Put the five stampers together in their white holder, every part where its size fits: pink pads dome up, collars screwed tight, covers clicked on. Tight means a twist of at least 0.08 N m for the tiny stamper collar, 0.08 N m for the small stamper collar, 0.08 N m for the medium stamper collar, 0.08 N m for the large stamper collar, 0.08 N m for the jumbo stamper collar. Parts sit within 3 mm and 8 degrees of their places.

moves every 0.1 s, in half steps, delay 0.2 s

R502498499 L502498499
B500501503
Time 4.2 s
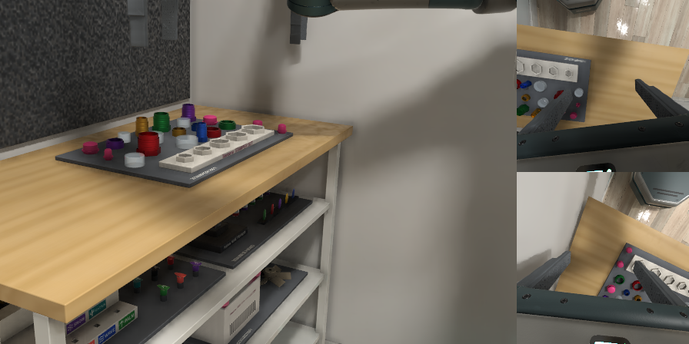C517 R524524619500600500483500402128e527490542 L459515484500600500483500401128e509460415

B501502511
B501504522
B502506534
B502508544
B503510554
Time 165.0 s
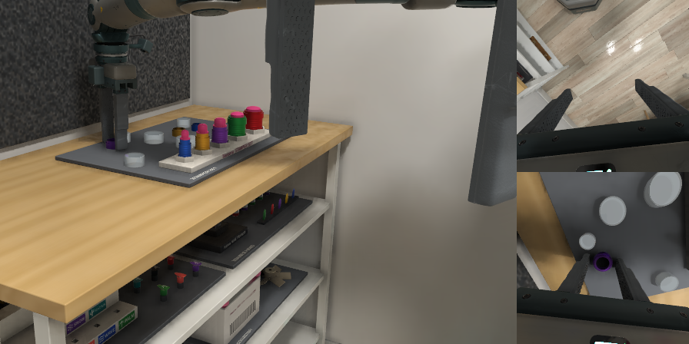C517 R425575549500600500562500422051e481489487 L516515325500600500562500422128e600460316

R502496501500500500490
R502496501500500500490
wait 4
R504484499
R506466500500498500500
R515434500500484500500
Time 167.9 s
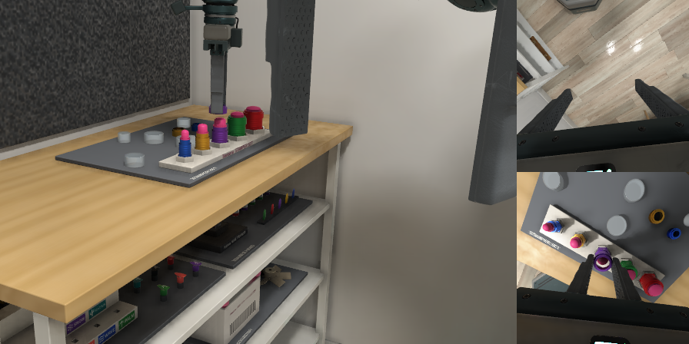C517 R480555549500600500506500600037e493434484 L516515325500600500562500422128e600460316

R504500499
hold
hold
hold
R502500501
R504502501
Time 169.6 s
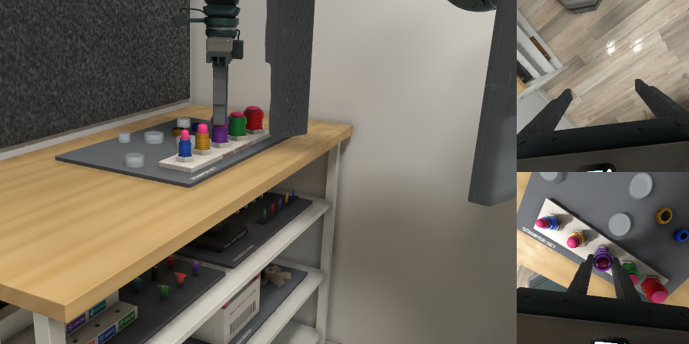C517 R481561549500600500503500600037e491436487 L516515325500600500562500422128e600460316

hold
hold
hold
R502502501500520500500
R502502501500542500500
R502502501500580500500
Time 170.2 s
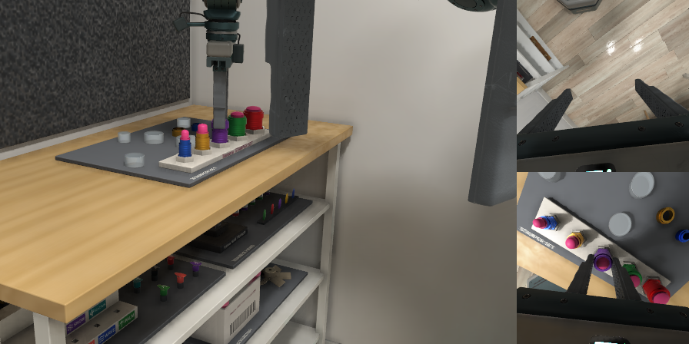C517 R481562548500600500503500600037e491437487 L516515325500600500562500422128e600460316

R502500501500612500500
R502500501500636500500
R502500501500648500500
R502500501500652500500e490538468
R504500501501654498500
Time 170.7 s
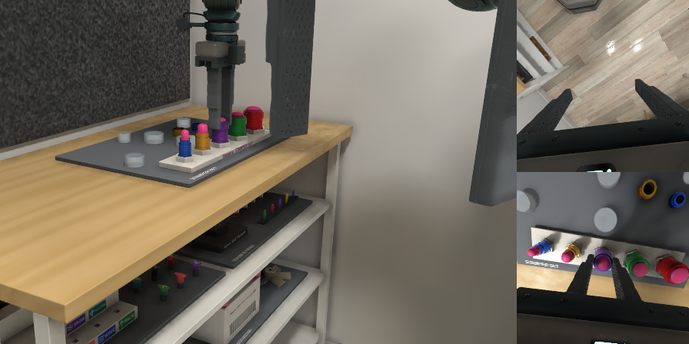C517 R481563548500600499552501586037e489442484 L516515325500600500562500422128e600460316

R504500501501654498500
R504500501501654498500
R504500501501654498500e494530478
R504500501502654499500
R504500501501654498500
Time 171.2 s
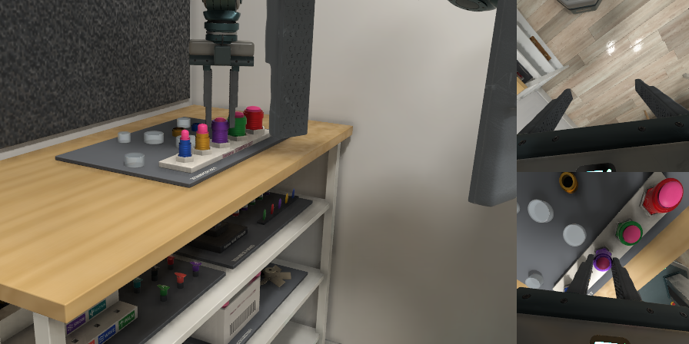C517 R481563548500600499600500502037e487448479 L516515325500600500562500422128e600460316

R504500501501654498500
R504500499500654500500
R504500499500654500500e496526482
R504500499500654500500
R504500499498654499500
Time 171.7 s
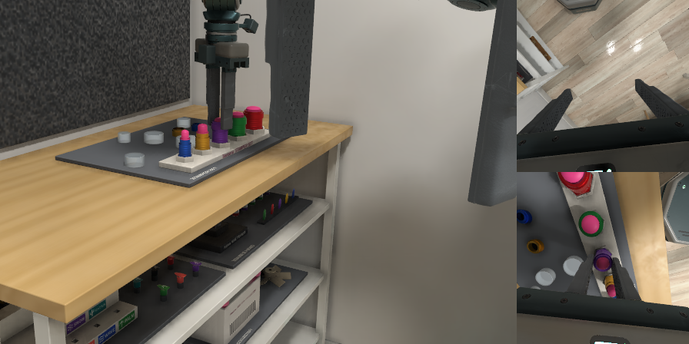C517 R481563548500600500554500416037e486454475 L516515325500600500562500422128e600460316

R504500499499654498500
R504500499499654498500e497522489
R504500499499654498500
R504500499500650500500
R504500499500632500500
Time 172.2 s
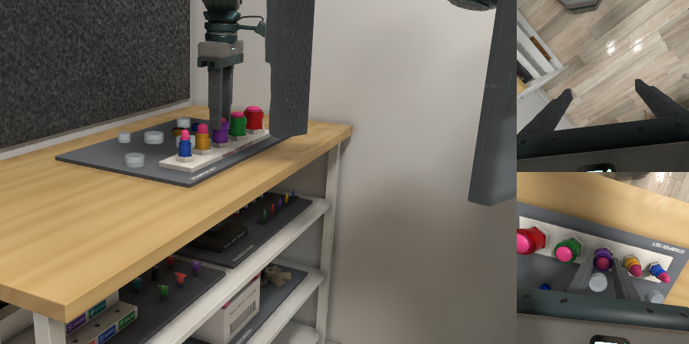C517 R481563549500600500456500410037e486458473 L516515325500600500562500422128e600460316

R502500499500606500500
R502500499498568499500
hold
hold
R502500499500506500500
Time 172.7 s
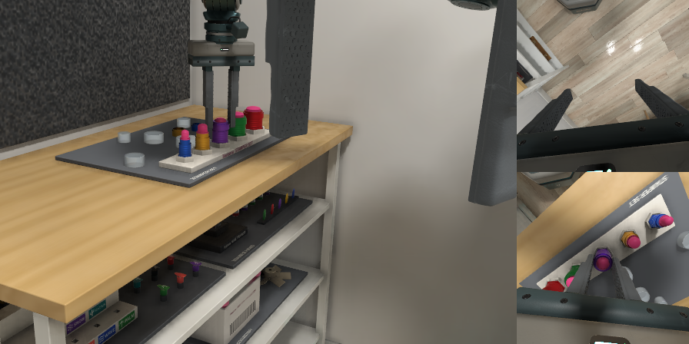C517 R481563549500600500404500471037e485461472 L516515325500600500562500422128e600460316

hold
hold
hold
R502498501
hold
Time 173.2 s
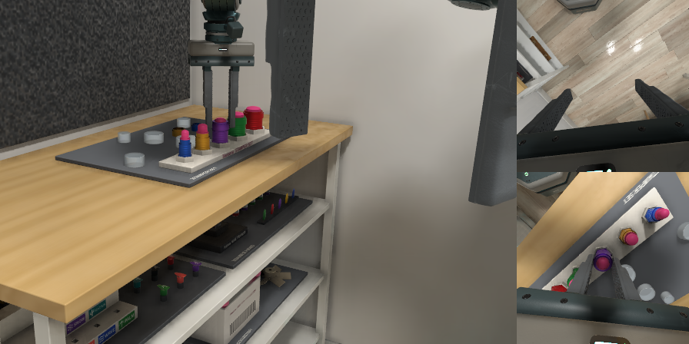C517 R481563549500600500403500477037e485461471 L516515325500600500562500422128e600460316

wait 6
R502498499500500500514
R502498499500500500511
hold
hold
hold
R504498501499488502500
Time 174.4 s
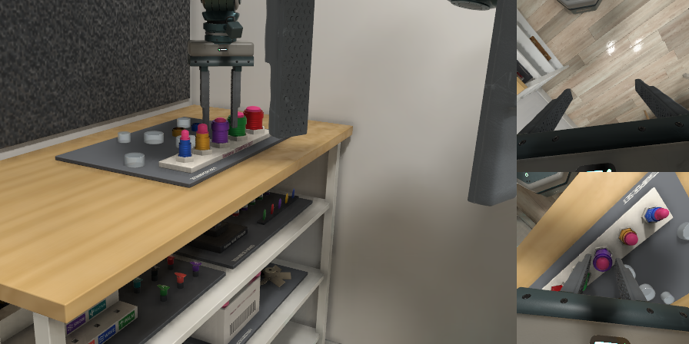C517 R481563548501600500403501477048e485461472 L516515325500600500562500422128e600460316

R504500501499468502500
R504500501499434502500
R502500501500398500500
R502498499500368500500
R502498499500352500500e503484505
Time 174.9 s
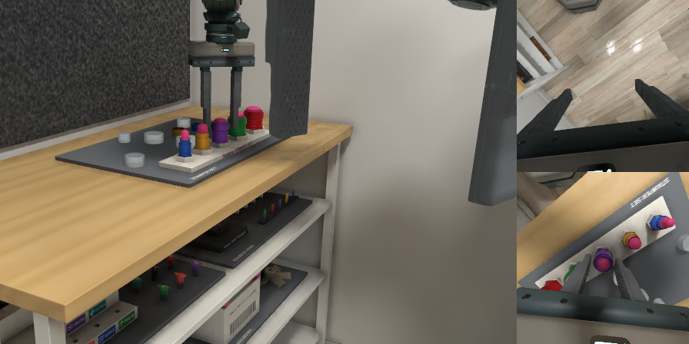C517 R481563549500600500409500459048e485461472 L516515325500600500562500422128e600460316

R502498499500346500500
R502498501500344500500
R502496501499342502500
R502496501499342502500
R502496499499342502500
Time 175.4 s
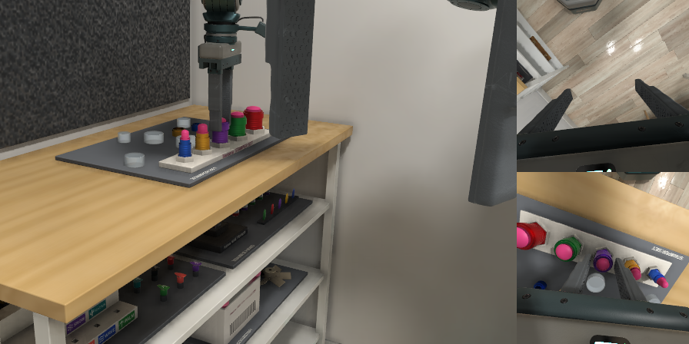C517 R481563549500600500483500401048e485458473 L516515325500600500562500422128e600460316

R504498499502342501500
R504498499502342501500e505480505
R504498501502342501500
R502498501500342500500
R502498501500342500500
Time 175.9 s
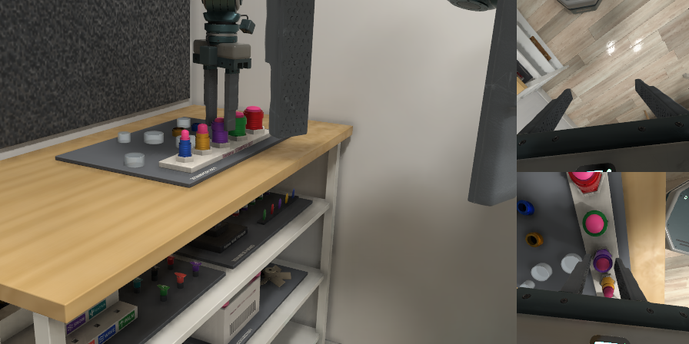C517 R481563548500600500577500436048e486455475 L516515325500600500562500422128e600460316

R502498501500342500500
R502496501499342502500e506472516
R502496499499342502500
R502496499499342502500
R502498499500342500500e509466521
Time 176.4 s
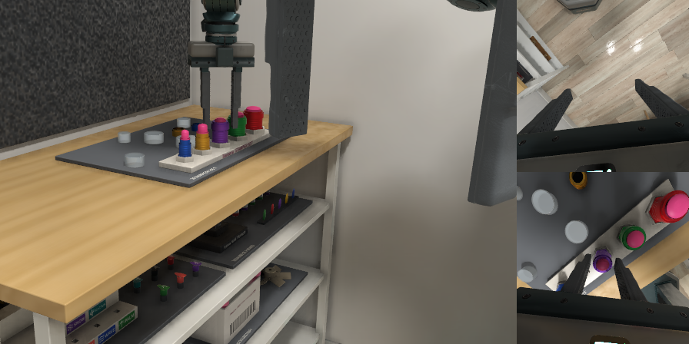C517 R481563549500600500593500536048e487450478 L516515325500600500562500422128e600460316

R502498501500340500500
R502498501500338500500
R502498501499336502500
R502496499499336502500
R504496499499352502500
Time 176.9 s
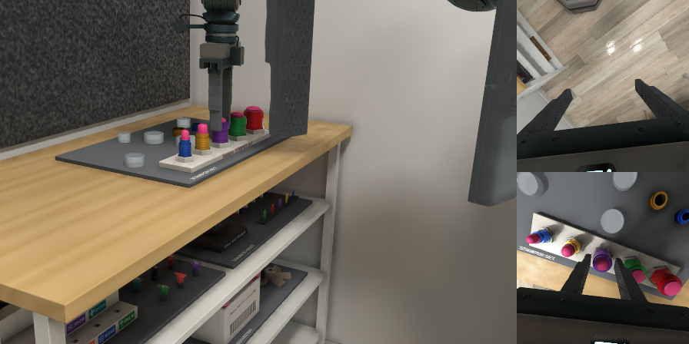C517 R481563549500600500514500599048e489443483 L516515325500600500562500422128e600460316

R504496499500376500460
R502498499500414500460
R502498501500452500461
hold
hold
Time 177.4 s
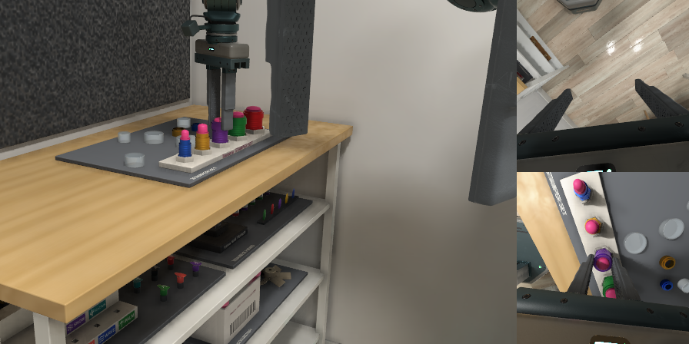C517 R481563549500600500435500576036e491436490 L516515325500600500562500422128e600460316

R502498499500532500500
R502498499500578500500
R502498499500620500500
R502498501500644500500
R502498501500654500500
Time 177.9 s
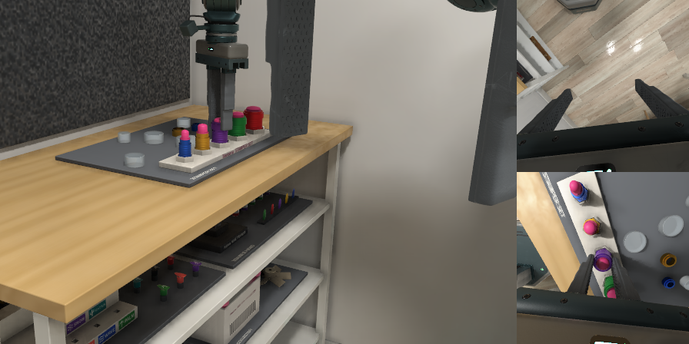C517 R481563549500600499441501581036e491436489 L516515325500600500562500422128e600460316

R502498501502656501500
R502498501502658501500
R502498501502658501500e490538466
R502498501500658500500
R502498501500658500500
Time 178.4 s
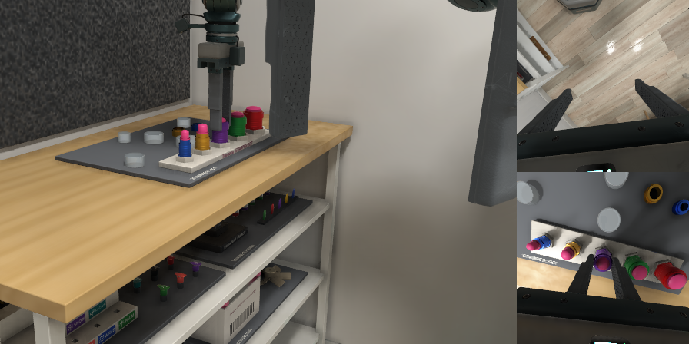C517 R481563548500600500545500589036e488444482 L516515325500600500562500422128e600460316

R502498501500658500500
R502498501501658498500
R504498501501658498500e494532476
R504498501501658498500
R504498501501658498500
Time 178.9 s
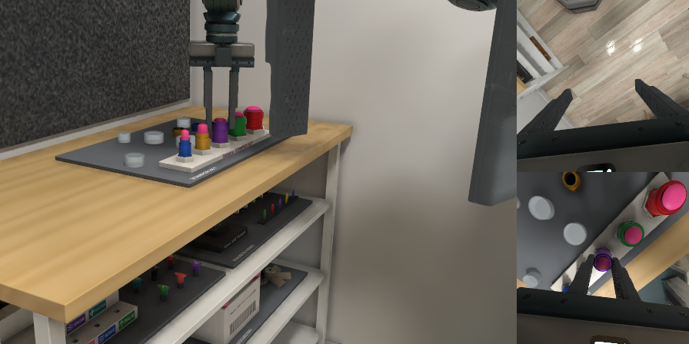C517 R481563548500600499600500506036e487450478 L516515325500600500562500422128e600460316

R504498501501658498500e496524482
R504498501501658498500
R504498501501658498500
R504498501500658500500
R504498501500658500500
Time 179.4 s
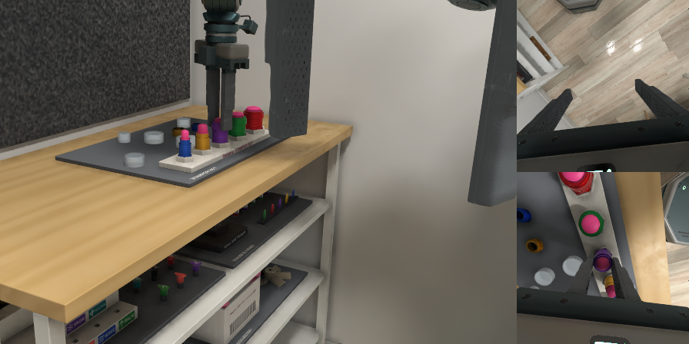C517 R481563548500600499554500416036e486455475 L516515325500600500562500422128e600460316

R504498501501658498500e498520485
R504498499501658498500
R504498499501656498500
R504498499500656500500
R504498499500640500500
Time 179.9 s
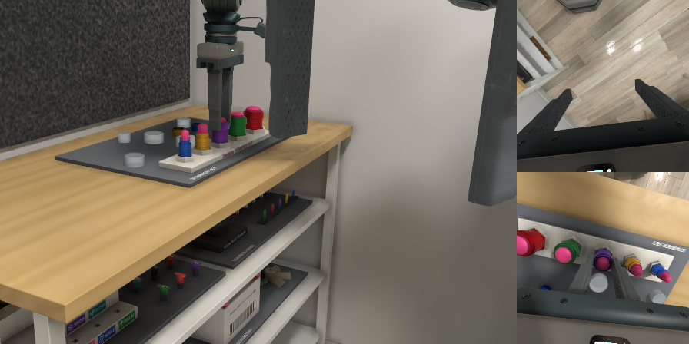C517 R481563549500600500454500411036e485459473 L516515325500600500562500422128e600460316

R504498499498618499500
R504498499498582499500
Re500500500
hold
hold
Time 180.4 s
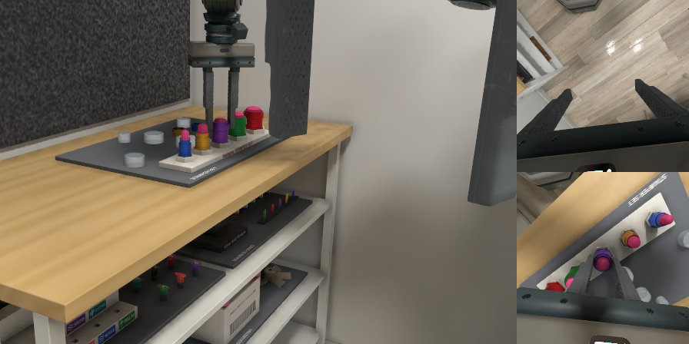C517 R481564549500600500404500472036e485462472 L516515325500600500562500422128e600460316

R502498499500502500500
hold
R502498499500500500515
R502498499500500500512
hold
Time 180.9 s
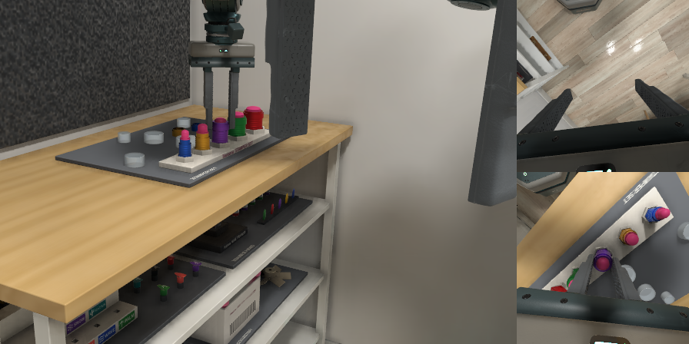C517 R481564549500600500403500477036e485461472 L516515325500600500562500422128e600460316

R502498501500486500500
R502498501500466500500
R504498501500430500500
R502496501500394500500
R502496501500366500500e502488501
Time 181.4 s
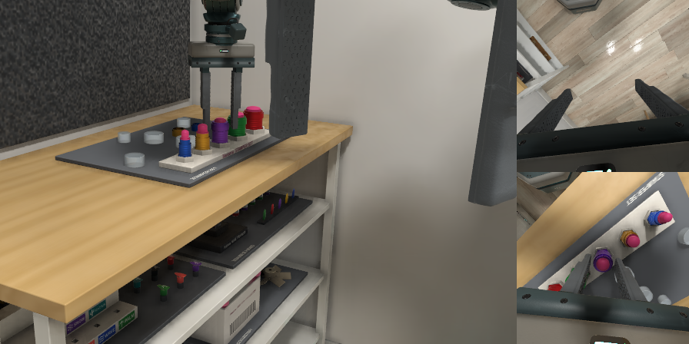C517 R481564548500600500405500469048e485461472 L516515325500600500562500422128e600460316

R502496501500352500500
R502498499500346500500
R504498499500342500500
R502498499500342500500e503484505
R504498501500342500500
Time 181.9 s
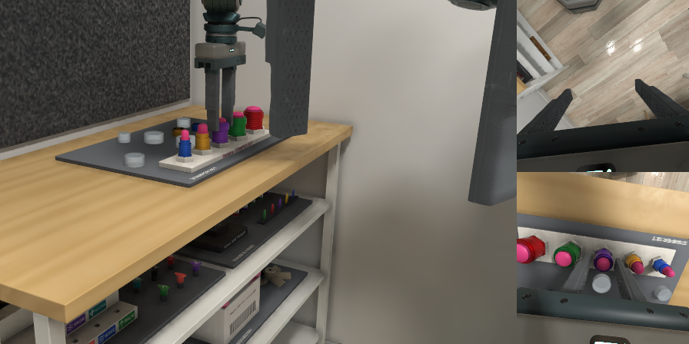C517 R481564549500600500455500411048e485459473 L516515325500600500562500422128e600460316

R502496501499342502500
R502496501499342502500
R502496501499342502500
R502498499502342501500e505480505
R504498499502342501500
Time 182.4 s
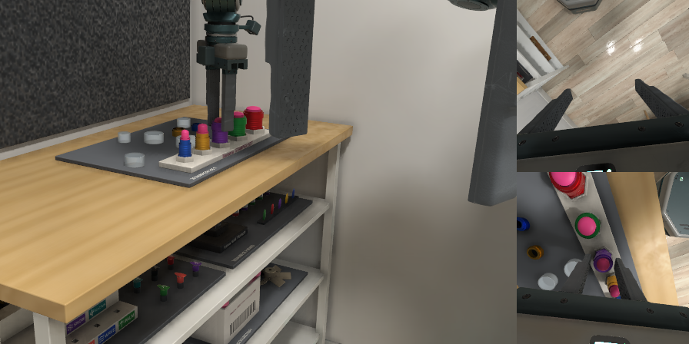C517 R481564549500600499555500417048e486456475 L516515325500600500562500422128e600460316

R504498499502342501500
R504498501500342500500
R502498501500342500500
R502498501500342500500e506474516
R502496499499342502500
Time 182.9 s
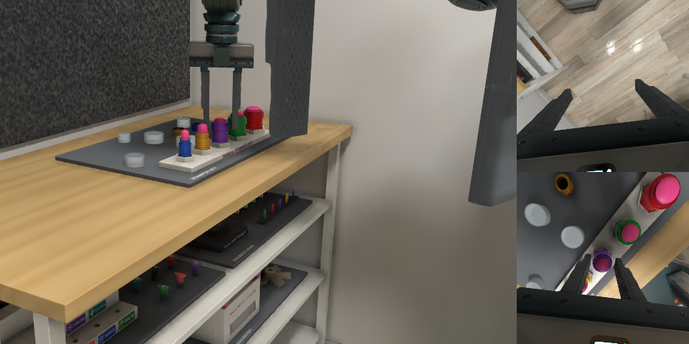C517 R481564549500600500599500517048e487451477 L516515325500600500562500422128e600460316

R502496499499342502500
R502496499499340502500
R502498501500338500500e510466525
R502498501500336500500
R502498501500336500500
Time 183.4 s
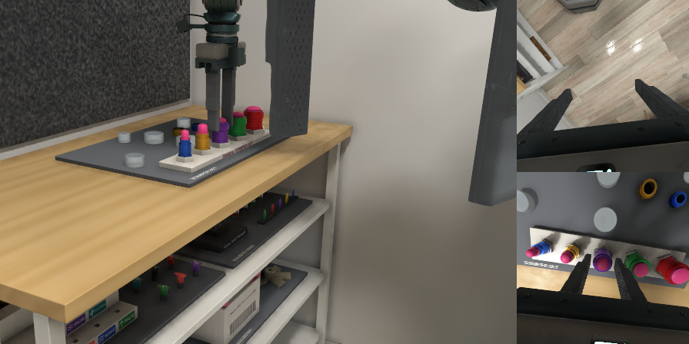C517 R481564548500600500534500594048e488445481 L516515325500600500562500422128e600460316

R502496499500354500500
R502496499500380500460
R502498499500420500460
R502498501500456500460
R502498501499480502490
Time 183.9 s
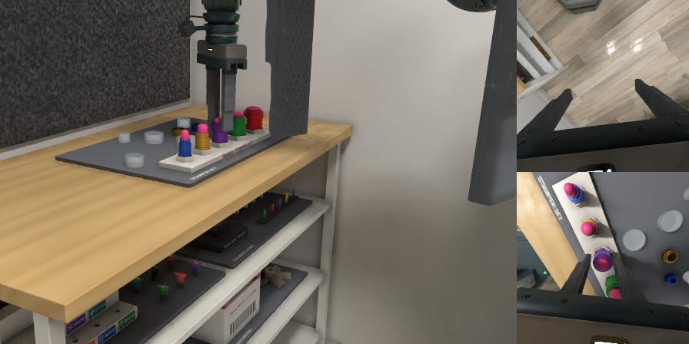C517 R481564548500600500441500581037e490438488 L516515325500600500562500422128e600460316

R502498501499496502490
R502498501500536500490
R502498501500584500500
R502498499500624500500
R502498499500646500500
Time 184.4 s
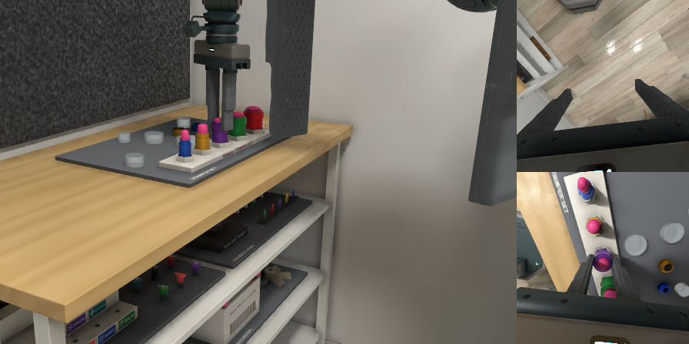C517 R481564549500600500437500578036e491436489 L516515325500600500562500422128e600460316

R504498499500654500500
R504498501500656500500
R502498501500656500500
R502498501501656498500e491536473
R502498501501658498500
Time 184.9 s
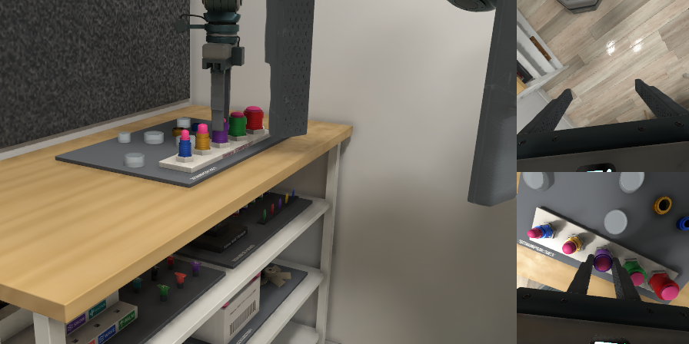C517 R481564548500600499528501596036e488444483 L516515325500600500562500422128e600460316

R502498501501658498500
R504498501502658501500
R504498501502658501500
R504498501502658501500e496528478
R504498501501658498500
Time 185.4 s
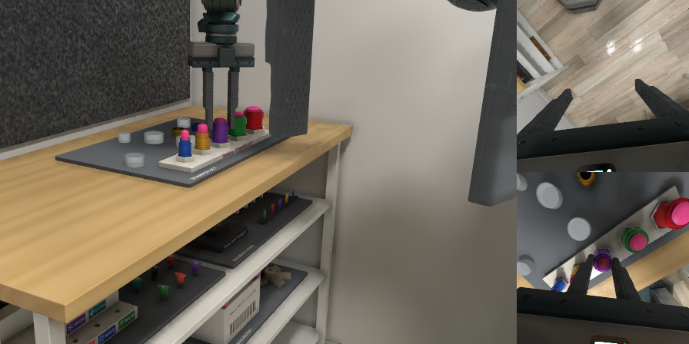C517 R481564548500600499597500524036e487450478 L516515325500600500562500422128e600460316

R504498501501658498500
R504498501501658498500
R504498501501658498500e496526482
R504498501500658500500
R504498501500658500500
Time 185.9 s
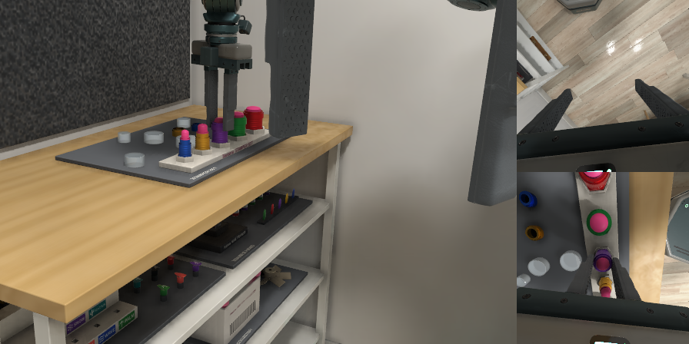C517 R481564548500600500569500428036e486455475 L516515325500600500562500422128e600460316

R504498501500658500500
R504498501501658498500e499516489
R504498501501658498500
R504498501501658498500
R504498499500656500500
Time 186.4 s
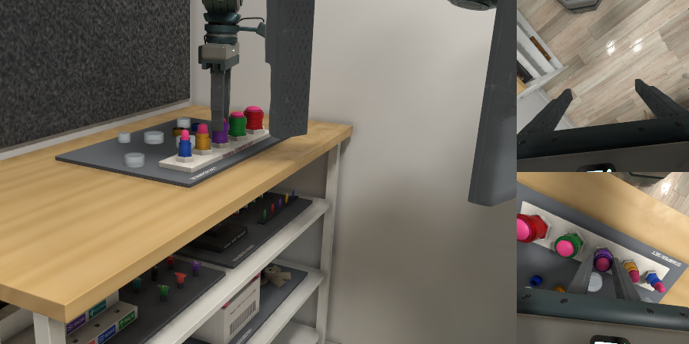C517 R481564548500600500472500404036e485459473 L516515325500600500562500422128e600460316

R504498499500638500500
R504498499500614500500
R504498501500578500500
hold
hold
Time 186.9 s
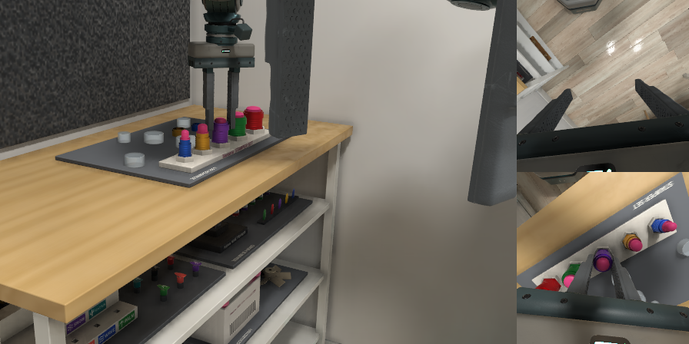C517 R481564549500600500406500465036e485461472 L516515325500600500562500422128e600460316

hold
hold
hold
R502498499500500500515
R502498499500500500512
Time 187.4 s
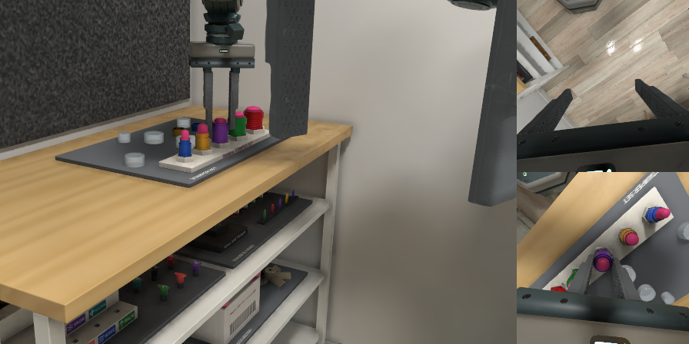C517 R481564549500600500403500477036e485462472 L516515325500600500562500422128e600460316

R502498499
R502498499500484500500
R502498501500464500500
R502498501500426500500e501490502
R502496501500392500500
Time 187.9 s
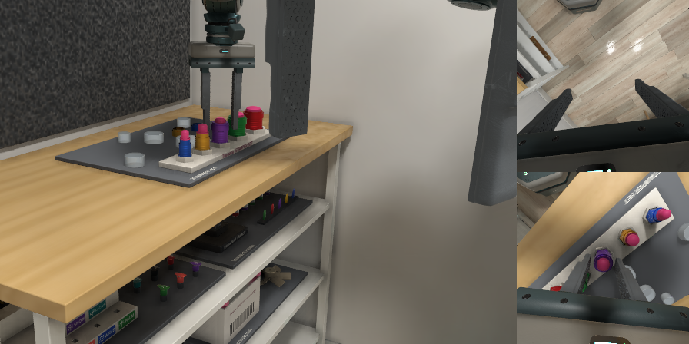C517 R481564549500600500403500474048e485462472 L516515325500600500562500422128e600460316

R502496499500364500500
R502496499500350500500
R502498499500344500500
R502498499500342500500
R502498501499342502500
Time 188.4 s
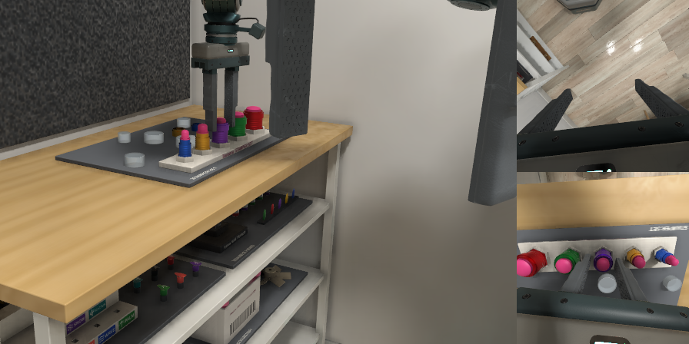C517 R481564549500600500448500415048e485460473 L516515325500600500562500422128e600460316

R502498501499342502500e503482505
R504498501501342502500
R504496501501342502500
R504496501502342501500e504480507
R502496501500342500500
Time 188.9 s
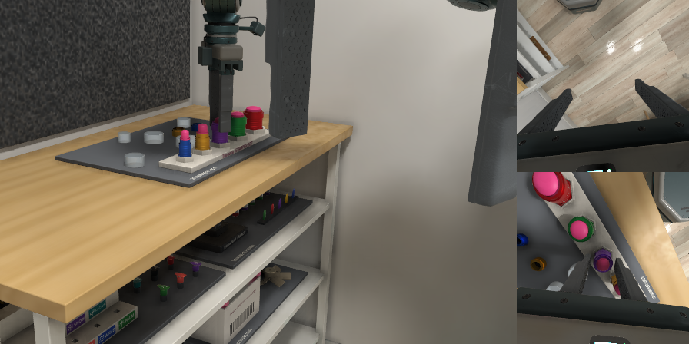C517 R481564548500600500548500412048e486457474 L516515325500600500562500422128e600460316

R502498499500342500500
R502498499500342500500
R502498499499342502500
R502496501499342502500
R502498501501342502500e507472514
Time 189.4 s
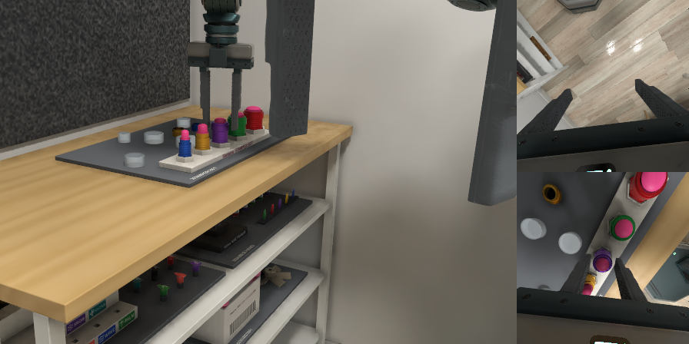C517 R481564548500600500600500498048e486453477 L516515325500600500562500422128e600460316

R502498501502342501500
R502498499502342501500
R502496499500340500500
R502496499500338500500e509464527
R504498501500336500500
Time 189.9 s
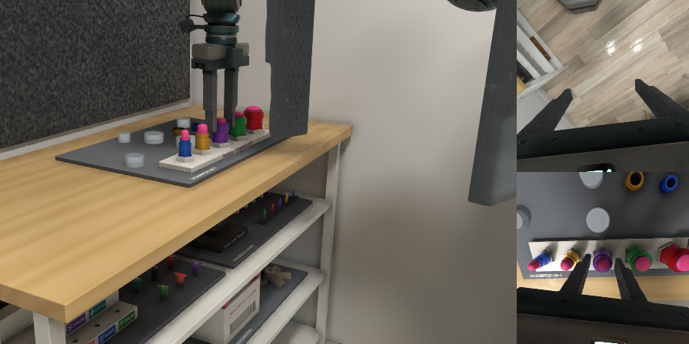C517 R481564549500600500551500586048e487447480 L516515325500600500562500422128e600460316

R502498501499338502500
R502498501500356500500
R502496499500384500483
R502496499500424500500
R502496499500458500500
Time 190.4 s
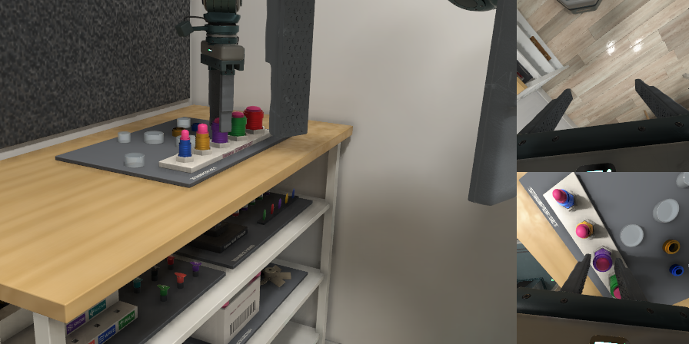C517 R481564549500600500451500587048e490440486 L516515325500600500562500422128e600460316

hold
hold
hold
R502498501500504500500
R504498501500542500500
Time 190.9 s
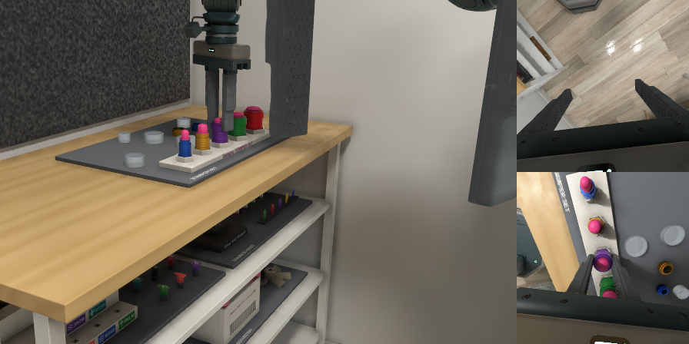C517 R481564548500600500431500572037e490437488 L516515325500600500562500422128e600460316

R504498501500586500500
R504498501500624500500
R502498501500644500500
R502498501500650500500
R502498501500654500500
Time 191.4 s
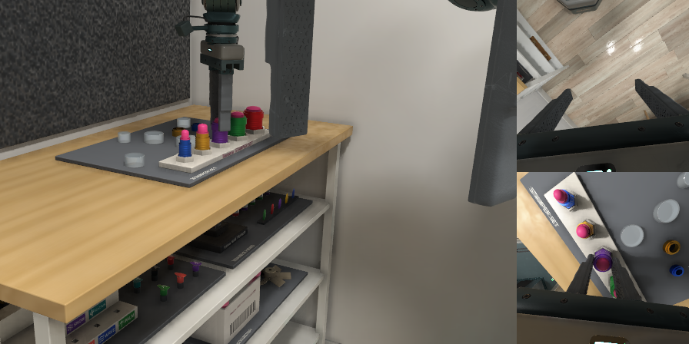C517 R481564548500600500467501595037e489440486 L516515325500600500562500422128e600460316

R502498501500654500500
R502498501502654501500
R504498501502654499500e494534469
R504498501502654499500
R504498501500654500500
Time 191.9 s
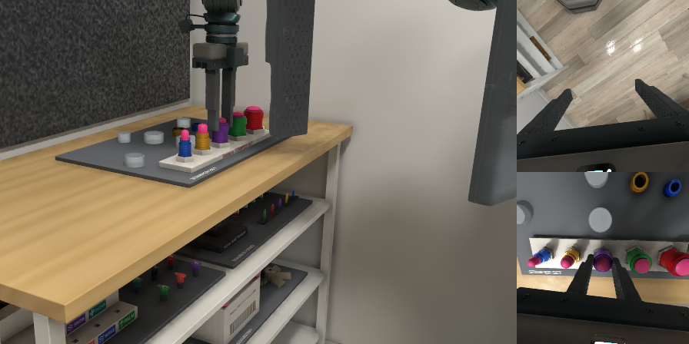C517 R481564548500600499563501577037e487447480 L516515325500600500562500422128e600460316

R504498501500654500500
R504498501500654500500
R502498501501656498500e496524482
R502498501501656498500
R502498501501654498500
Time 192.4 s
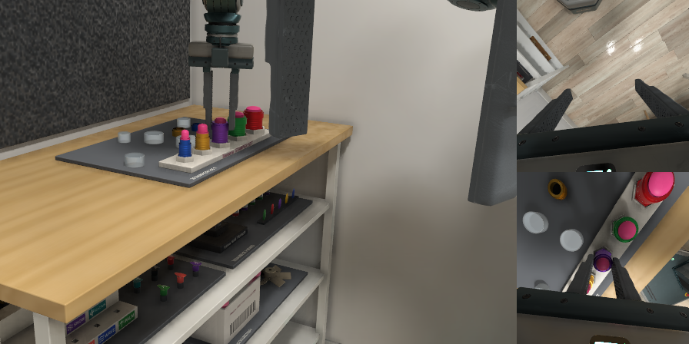C517 R481564548499600499600501496037e486453477 L516515325500600500562500422128e600460316

R504498501500654500500
R504498501500654500500
R504498501500654500500
R504498501501654498500e498520485
R504498501501654498500
